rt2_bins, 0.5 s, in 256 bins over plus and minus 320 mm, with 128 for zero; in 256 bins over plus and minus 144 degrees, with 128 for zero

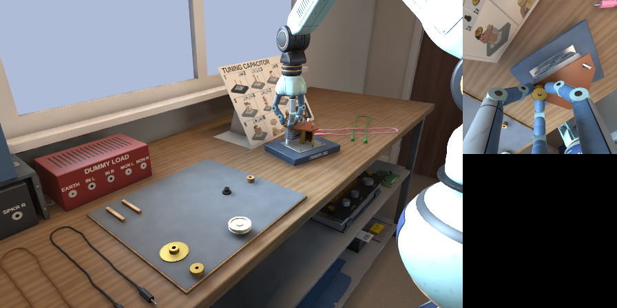R 496 -187 908, 0 0 -100, -97 -23 0, 20, tips 0 -19 146, 16 8 146, -15 8 146. Base. Camera -57 641 1234, 64 -65 -40, -72 -69 -3

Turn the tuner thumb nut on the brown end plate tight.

0 128 128 128 128 128 128 199 128 124 129 132 131 129 123 131 129 128 128 128
